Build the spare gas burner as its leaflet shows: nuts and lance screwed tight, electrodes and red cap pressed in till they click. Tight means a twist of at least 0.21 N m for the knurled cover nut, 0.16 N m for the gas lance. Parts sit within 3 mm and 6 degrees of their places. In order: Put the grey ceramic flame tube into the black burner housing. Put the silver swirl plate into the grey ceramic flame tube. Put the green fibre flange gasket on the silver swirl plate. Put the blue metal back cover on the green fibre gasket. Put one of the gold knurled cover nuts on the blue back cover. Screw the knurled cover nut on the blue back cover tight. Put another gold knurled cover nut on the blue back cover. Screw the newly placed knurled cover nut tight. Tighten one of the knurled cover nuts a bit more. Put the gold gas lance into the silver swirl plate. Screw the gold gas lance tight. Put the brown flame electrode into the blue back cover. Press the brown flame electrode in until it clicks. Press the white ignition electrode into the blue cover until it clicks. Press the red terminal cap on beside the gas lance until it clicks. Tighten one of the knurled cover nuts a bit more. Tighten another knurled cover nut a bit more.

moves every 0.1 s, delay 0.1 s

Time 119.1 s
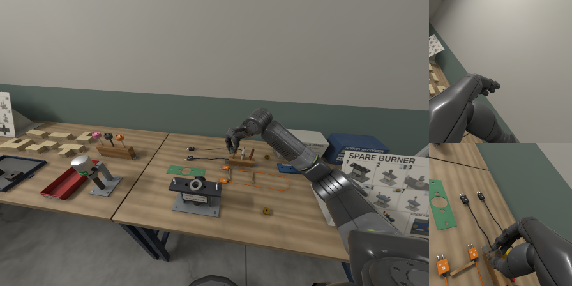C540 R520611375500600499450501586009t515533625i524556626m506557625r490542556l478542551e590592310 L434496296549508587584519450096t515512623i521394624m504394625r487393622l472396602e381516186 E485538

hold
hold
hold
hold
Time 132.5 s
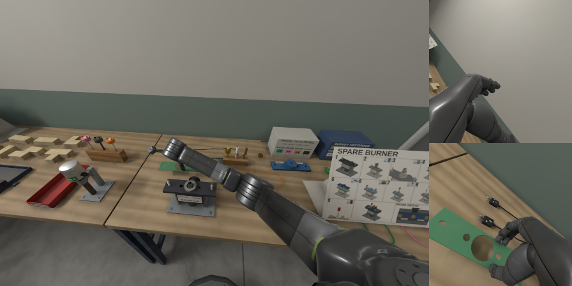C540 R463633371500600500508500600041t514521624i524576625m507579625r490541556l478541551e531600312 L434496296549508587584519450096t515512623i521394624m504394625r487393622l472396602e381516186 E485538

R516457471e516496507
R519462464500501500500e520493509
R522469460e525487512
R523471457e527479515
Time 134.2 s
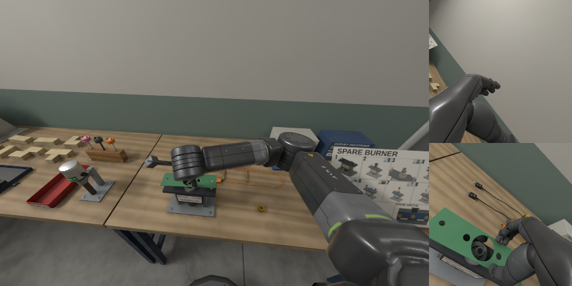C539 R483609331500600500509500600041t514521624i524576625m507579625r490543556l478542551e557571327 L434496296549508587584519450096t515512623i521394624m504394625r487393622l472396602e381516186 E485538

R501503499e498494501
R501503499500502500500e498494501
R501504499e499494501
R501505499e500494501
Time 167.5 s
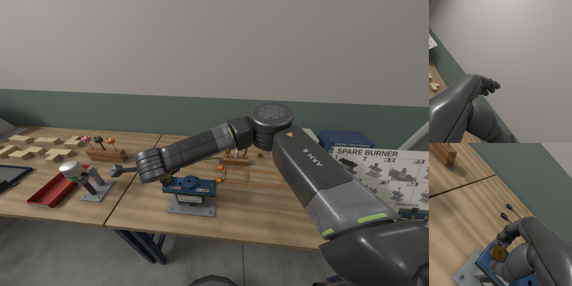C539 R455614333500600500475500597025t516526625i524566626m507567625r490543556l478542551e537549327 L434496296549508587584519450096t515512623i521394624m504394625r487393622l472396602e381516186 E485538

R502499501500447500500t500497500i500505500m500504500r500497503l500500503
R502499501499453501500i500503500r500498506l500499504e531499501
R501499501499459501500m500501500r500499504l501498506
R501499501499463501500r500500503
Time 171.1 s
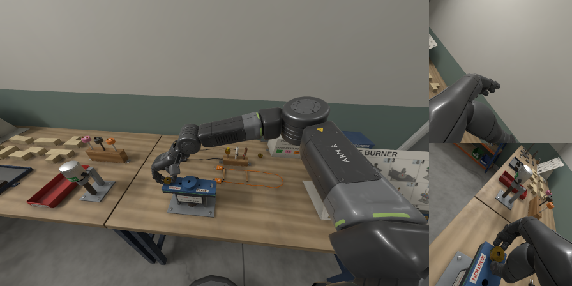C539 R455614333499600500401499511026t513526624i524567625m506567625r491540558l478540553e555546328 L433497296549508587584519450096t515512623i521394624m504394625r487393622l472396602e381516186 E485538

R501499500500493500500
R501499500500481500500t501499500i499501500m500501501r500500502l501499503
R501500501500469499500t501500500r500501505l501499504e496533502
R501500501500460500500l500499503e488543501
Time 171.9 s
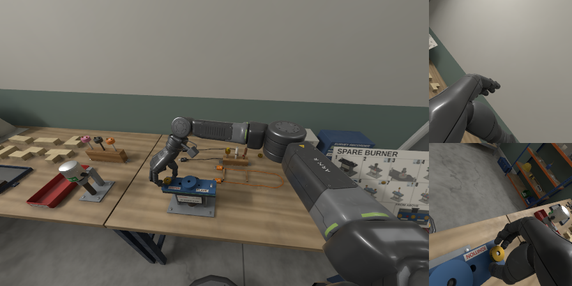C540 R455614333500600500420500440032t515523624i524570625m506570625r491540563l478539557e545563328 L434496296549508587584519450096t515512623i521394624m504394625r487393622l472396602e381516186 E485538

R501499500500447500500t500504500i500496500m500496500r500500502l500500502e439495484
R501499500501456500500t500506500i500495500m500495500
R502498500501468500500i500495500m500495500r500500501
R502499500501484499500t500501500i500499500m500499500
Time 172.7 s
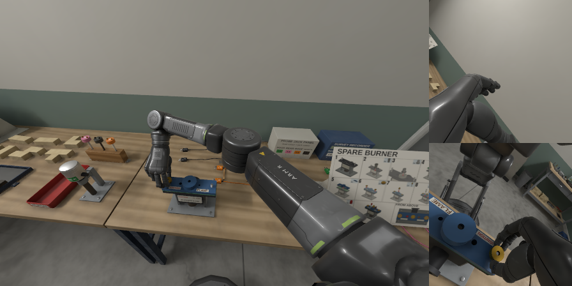C539 R455614333500600499496499400022t515528624i524566625m506564625r490540565l479539558e517563320 L434496296549508587584519450096t515512623i521394624m504394625r487393622l472396602e382515186 E485538

R501498499501513500500i499491498m500493498r500500497l501500498
R501499499500526500500l501501498e531501513
R502499500500538500500r500500497l501501498
R502499500500547500500t502517495r500500497l500500498
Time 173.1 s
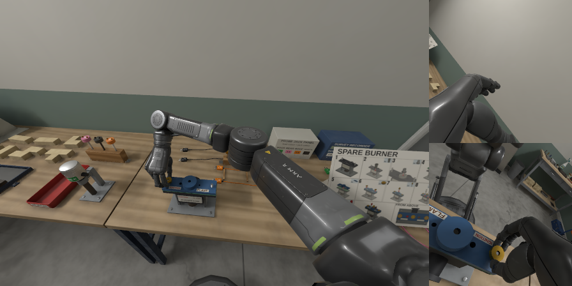C540 R455614333501600500471500404021t515528624i524565625m507564624r490540561l479540555e529563324 L434496296549508587584519450096t515512623i521394624m504394625r487393622l472396602e382515186 E485538

R501499500500551501500e556501512
R501499500500550501500r500501497l500500498
R501499499500550501500
R501499499500548501500e533474503
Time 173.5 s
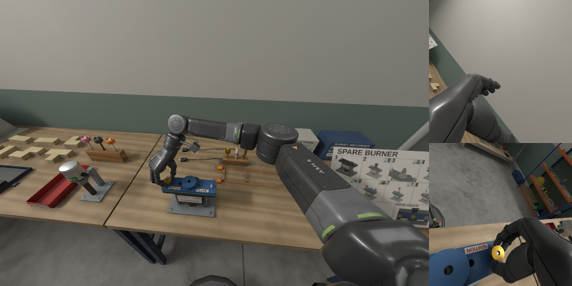C539 R455614333501600500415500447021t514529624i524565625m507564624r490540558l479540553e549562328 L434496296549508587584519450096t515512623i521394624m504394625r487393622l472396602e381516186 E485538

R501499499500542501500t503517495r499501499l500501499
R501499499500537501500
R500499499500534500500
R501499499500533500500t504517495r500502499l500501499e498480498
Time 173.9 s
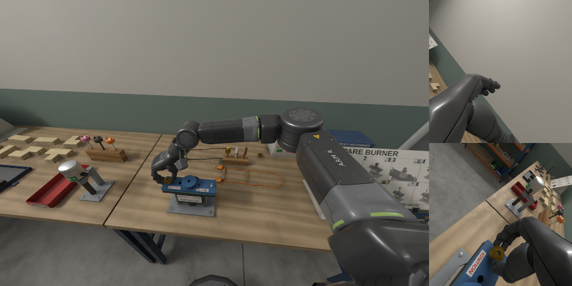C540 R455614333500600500400500503021t514528624i524564625m506564625r490541557l478541552e555549328 L434496296549508587584519450096t515512623i521394624m504394625r487393622l472396602e381516186 E485538

R500499499500534500500e498501500
R500499499500536500500e496519502
R500499499500541500500
R500499499500544500500t504513497i499494498m499494498
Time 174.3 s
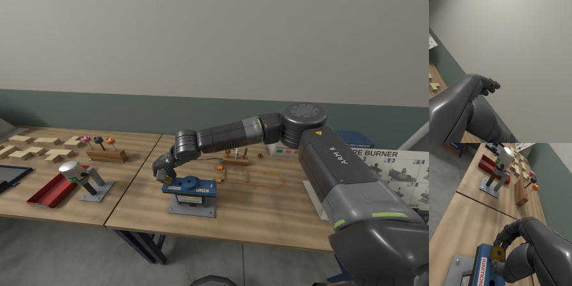C540 R455614333499600499414500551021t514529624i524564625m506564625r490543556l478542551e554552328 L434496296549508587584519450096t515512623i521394624m504394625r487393622l472396602e381516186 E485538

R500499500501540500500t501504499i499498499m500498499
R500499500501532500500t500499500i500501500m500501500
R500499500500519499500t500499500i500501500
R500499500500508499500t501498500i500502500m500502500
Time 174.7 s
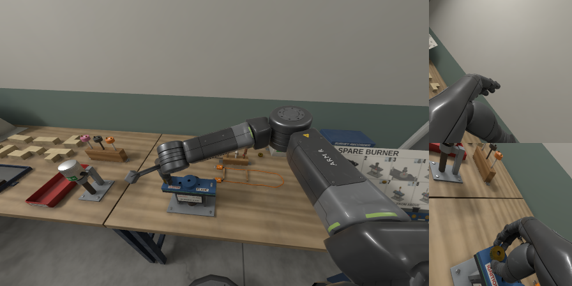C540 R455613333499600500447499585023t513528624i524565625m506565625r490543556l478542551e547552328 L434495296549508587584519450096t515512623i521394624m504394625r487393622l472396602e382515186 E485538

Rt501498500i500502500m500502500
Rt500497500i500503500m500503500
Rt500498500
Ri500502500r500498504l500499503
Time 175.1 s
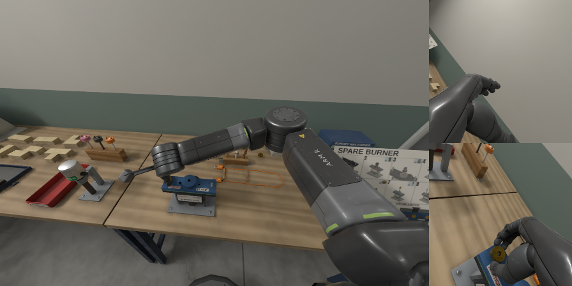C540 R455613333499600500453500588030t514524624i524569625m506569625r490543556l478542551e544552328 L434495296549508587584519450096t515512623i521394624m504394625r487393622l472396602e382515186 E485538

Rt501499500m500501500r500499503
R501500501r500498507l501498506
hold
Rr500500504l500500503
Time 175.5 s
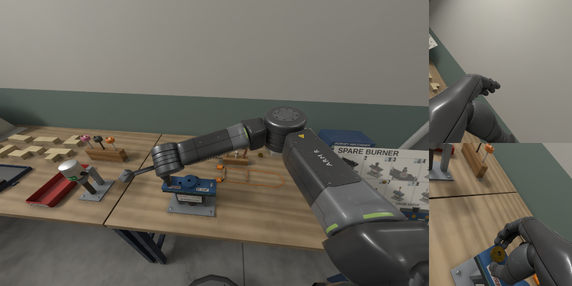C540 R455613333500600500453500588031t514524624i524570625m506570625r490541561l478540555e544552328 L434495296549508587584519450096t515512623i521394624m504394625r487393622l472396602e382515186 E485538

Rr500500502l500500502
Rr500500502l500500502
R501499500500494500500
R501499501500484500500r500500502e514498501
R502500501500471500500
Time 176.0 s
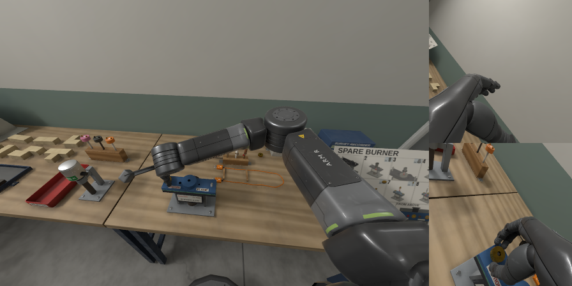C540 R455613333500600500450500587031t515523624i524570625m506570625r490541565l478540559e545553328 L434495296549508587584519450096t515512623i521394624m504394625r487393622l472396602e382515186 E485538

R502500500500459500500e526496500
R502500500499455500500
R501498501499458501500e515491499
R501501501499462501500
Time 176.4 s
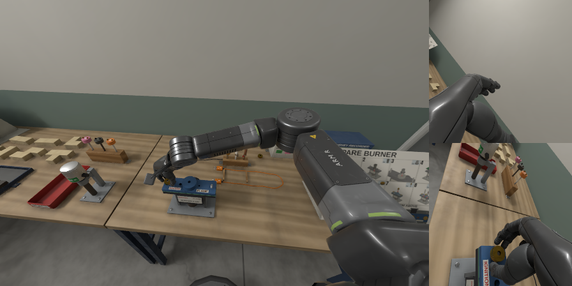C539 R455615334500600500414500550031t515523624i524570625m506570625r490541566l478540559e554553329 L434497296549508587584520450096t515512623i521394624m504394625r487393622l472396602e381516186 E485538

R500498501500464501500
R500499501500464500500
R500499500500464500500e492534501
R501499500500459500500e485541499
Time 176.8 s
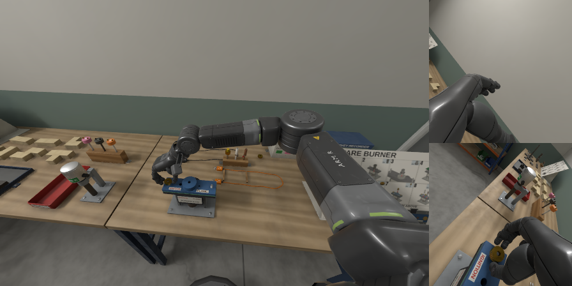C539 R455615334500600499400500494031t515523624i524570625m506570625r490541566l478540559e554559329 L433498296549508587584519450096t515512623i521394624m504394625r487393622l472396602e381517186 E485538

R502500500500454500500
R501498501500452501500
R500501499500451500500
R500500500500451500500
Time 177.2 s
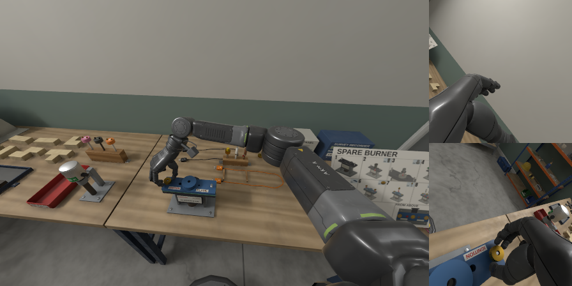C539 R455615334500600499424500435031t515523624i524570625m506570625r490541566l478540559e541568327 L434497296549508587584519450096t515512623i521394624m504394625r487393622l472396602e381516186 E485538

R501499500500450500500t500501500i500498500m500498500e446489487
R501499500500457500500t500504500i500496500m500495500
R501498500501468500500
R502499500501482500500t500504500i500496500m500495500
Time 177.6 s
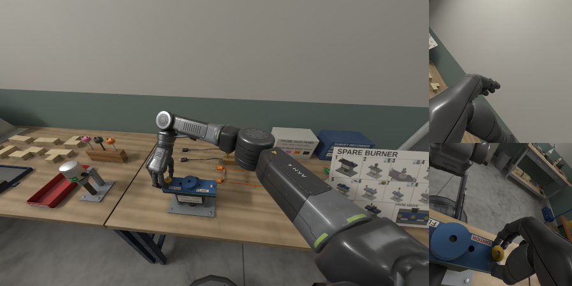C539 R455615333500600498479499402027t515525624i524567625m506567625r490541566l478540559e521564321 L434497296549508587585519450096t515512623i521394624m504394625r487393622l472396602e382515186 E485538

R503499501501493500500t500501500i499500500m500500499
Rt501507499i499498500m500498499r500500498l501500499
Rt501511497i499495498m500496498r500500497l501500497
R501499500500502499500t502511497m500495498
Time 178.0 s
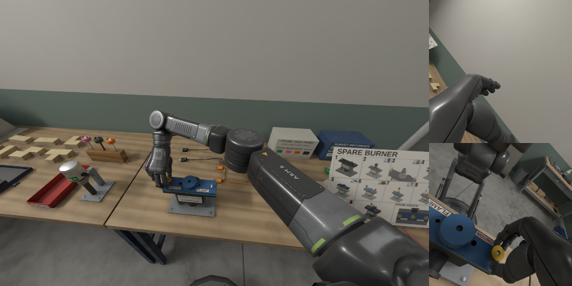C539 R455615334500600499490499401024t515527624i524566625m506566625r490541566l479540559e519564321 L434496296549508587584519450096t515512623i521394624m504394625r487393622l472396602e382515186 E485538

R501499500500511500500t501512497i499492498m500493498r500500497
R501499500501522500500t501510498i499493499r500500497l500500498e529501510
R502499500501536500500t501512497l500500498
R502499500500547500500r500500497l500501498
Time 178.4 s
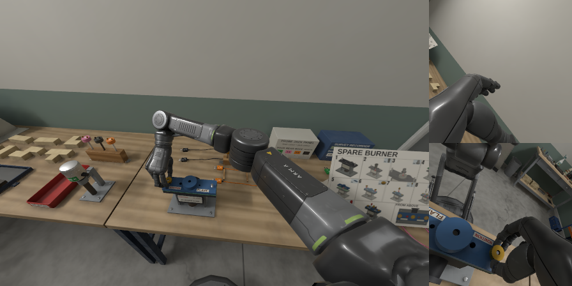C539 R455615334501600500474500403021t514528624i524565625m506564624r490541562l479540556e525565323 L434497296549508587584519450096t515512623i521394624m504394625r487393622l472396602e382515186 E485538

R502500500500553501500t502514496i499493498m500493498l500501498e558501512
R501500500500554501500t503516495i499492497r500501497l500501498
R501499500500549501500m499492497l500501498e543486504
R501499500500546501500r500501498l500501498e533475502
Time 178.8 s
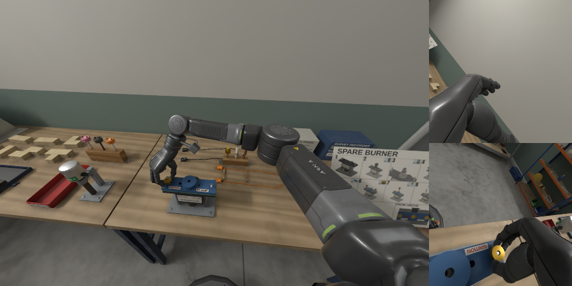C540 R455614333501600500418501443021t513529624i524564625m507564625r490541559l479541553e546564328 L434496296549508587584519450096t515512623i521394624m504394625r487393622l472396602e381515186 E485538

R501499500500542501500r499501498
R501499500500538501500t503511498i499495499m500495499
R501499499500536501500r499501499
R501499499500537501500r500501499e500491500
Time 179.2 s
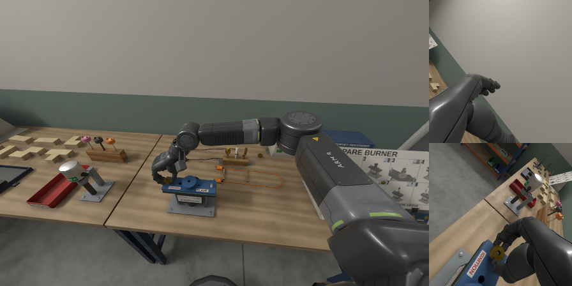C539 R455615334500600500400500507021t514528624i524565625m506564625r490542556l478542551e556551328 L433496296549508587584519450096t515512623i521394624m504394625r487393622l472396602e381516186 E485538

R500500500499538500500t503512497i498494499m500494498
R500500500499540500500t504513496i498493498m500493497
R500499500500544500500t504516496i498491498m500491497
R500500500500550500500
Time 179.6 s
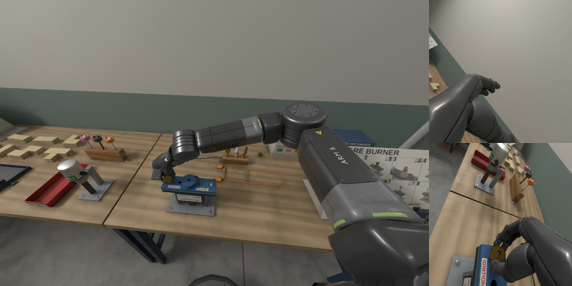C540 R455613333500600499415500552021t514528624i524565625m506564625r490543556l478542551e554550328 L434495296549508587584519450096t515512623i521394624m504394625r487393622l472396602e382515185 E485538

R500500500500553500500m500492497
R500500500500554500500t503515496i499493498m500493498e454502494
R500500500500554499500t503514496i499494498m500494498
R500500500500553499500t503512497i499495498m500495498
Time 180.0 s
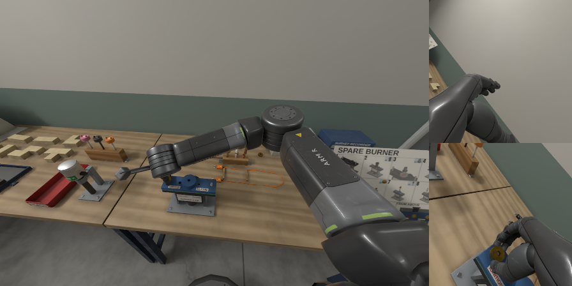C540 R455614333499600500472500596021t514528624i523564625m506563625r490543556l478542551e539551327 L434496296549508587584519450096t515512623i521394624m504394625r487393622l472396602e381515186 E485538

R500500500500547499500t502505499i500498499m500498499e458510488
R500499500500538499500t501500500i500501500m500500499
R500499500500516499500t501499500i500501500m500501500
R501500499499490499500t501499500i500502500m500501500
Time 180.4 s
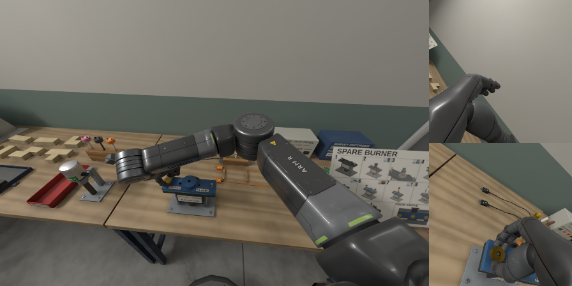C539 R455614334499600501539499592023t513526624i524564625m506565625r490543556l478542551e523556323 L434496296549508587584519450096t515512623i521394624m504394625r487393622l472396602e382515186 E485538

R502500500499469500500t501498500i500503500m500501500
R502500500499455500500t500496500i500504501m500503500e537489511
R502499500500448500500t501496500i500504500m500505499r500500503l501498502
R502499500500447500500t501498500i500503500m500504500r500499504l501497503
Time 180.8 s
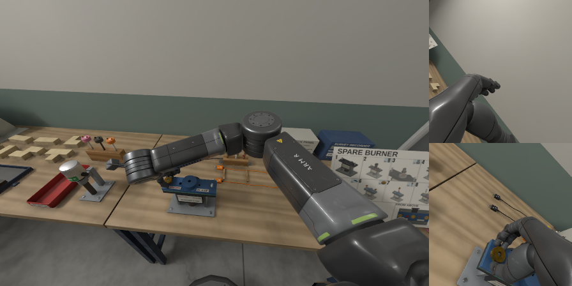C539 R455615334500600500492500600029t514524624i524568626m506567625r490543556l478542551e536552327 L434496296549508587584519450096t515512623i521394624m504394625r487393622l472396602e382515186 E485538

R501499500500447500500t501500500r500498507l500498506e545498506
R501500500499448500500r500499504l500500504
R501499501500451500500r500501504l500500503e532496501
R501499501499457500500r500500502l501500502e519490499
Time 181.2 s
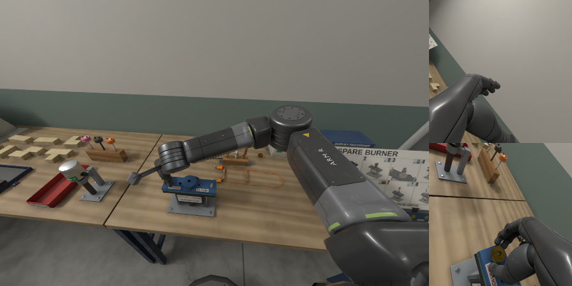C540 R455614333500600500425500567033t515523624i524570625m506571625r490541562l478539557e552551328 L434496296549508587584519450096t515512623i521394624m504394625r487393622l472396602e381515186 E485538

R501499501499461500500r500500502 Le499500501
R500499502499464501500l500500502
R501501501499465501500r500499501
R500497502500464501500r500499501l500500501
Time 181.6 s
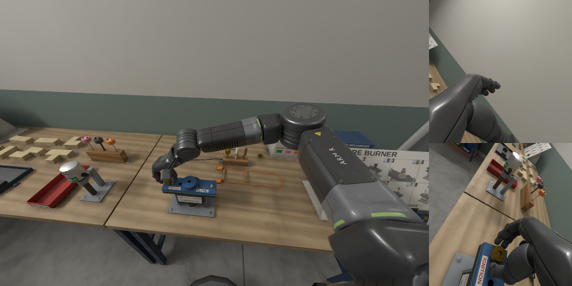C539 R455615333501600499403501523033t515523624i524570625m506571625r490541564l479539558e555551328 L433497296549508587584519450096t515512623i521394624m504394625r487393622l472396602e381516186 E485538

R501500501500461500500e491540500
R501500500500457500500r500500501e482547498
R502501500500453500500r500500501
R501499501500450500500
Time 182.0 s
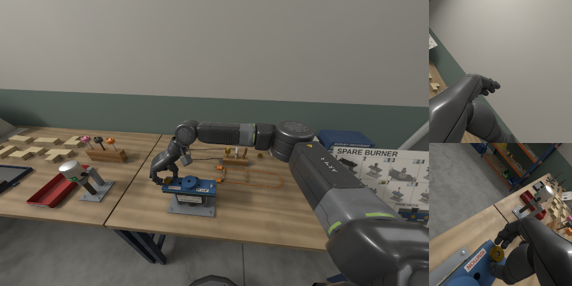C540 R455615333500600499408500460033t515523624i524570625m506571625r490540566l478539559e549567328 L433496296549508587584519450096t515512623i521394624m504394625r487393622l472396602e381516186 E485538

R500499500500448500500
R500500499500446500500e442492489
R501499500501452500500t500505500i500495500m500495500
R501498500501460500500
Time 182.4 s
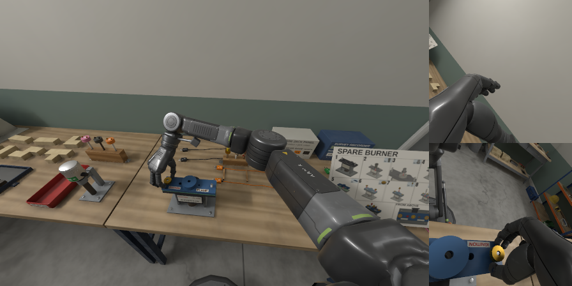C540 R455615333500600499451499413033t515523624i524570625m506571625r490540566l479539559e533567325 L434496296549508587585519450096t515512623i521394624m504394625r487393622l472396602e381516186 E485538

R502499500501474500500t500505500m500495500
R502499500501488500500t500501500i499500500m500499500
R502499501t501508498i499498499m500497499r500500499l500500499
Rt501514496i499494498m500495497r500500497l501500497
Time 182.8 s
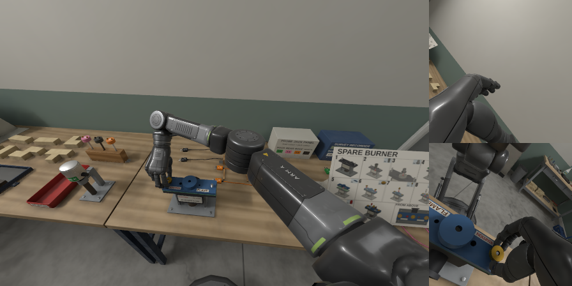C539 R455615333500600499489499401025t515526625i524566625m506565626r490540566l479539559e520565321 L434496296549508587584519450096t515512623i521394624m504394625r487393622l472396602e382515186 E485538

R501499500500500499500t502518494i499491497m500492496
Rt502516495r500500497
Rt502516495i499490497m500492497r500500497l501501497
Ri499491498
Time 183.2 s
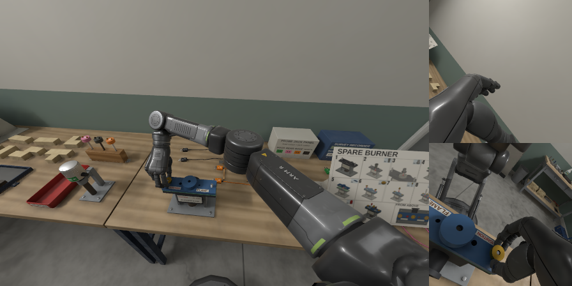C540 R455615333501600499489499401021t515529624i523565625m506564624r490540563l479539557e519565320 L434496296549508587584519450096t515512623i521394624m504394625r487393622l472396602e382515186 E485538

Rm500493498r500500497
Rr500500497l500500498
R502498499
Rr500501497l500500498
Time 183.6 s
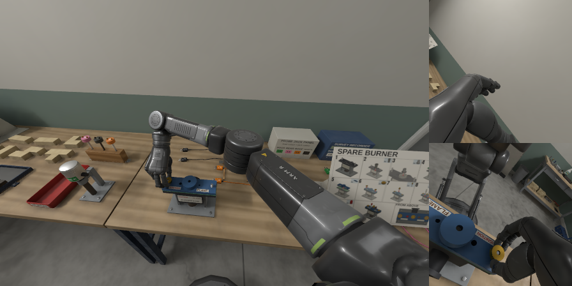C540 R455615333501600499489499401021t515529624i523565625m506564625r490540560l479540554e519565320 L434496296549508587584519450096t515512623i521394624m504394625r487393622l472396602e382515186 E485538

hold
hold
R502498499500511500500r499501499l500501499
R502498499500525500500e530501512
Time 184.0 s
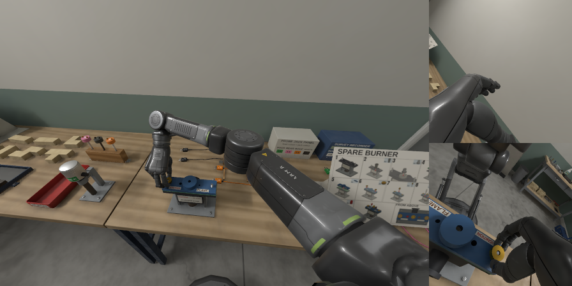C540 R455615333501600499484500401021t515528624i523565625m506564625r490541557l479540552e521565321 L434496296549508587584519450096t515512623i521394624m504394625r487393622l472396602e382515186 E485538

R502498499501539501500
R502498499501548501500t502517495r500501499l500501499
R502499500500552501500
R501498500500552501500e549495507
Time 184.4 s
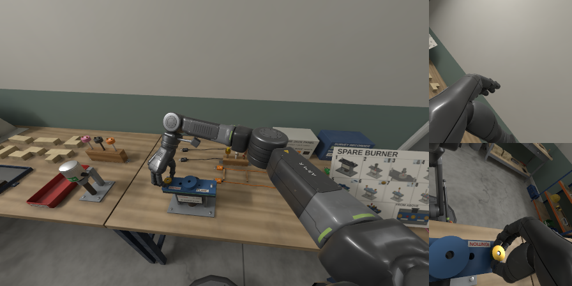C540 R455615333501600500435501424021t513529624i523565625m506565625r490542556l478541551e537566326 L434496296549508587584519450096t515512623i521394624m504394625r487393622l472396602e382515186 E485538

R501498499500549501500
R501498499500546501500e531476503
R501499500500542501500t505517496m499492497r500501500
R501498500500538501500
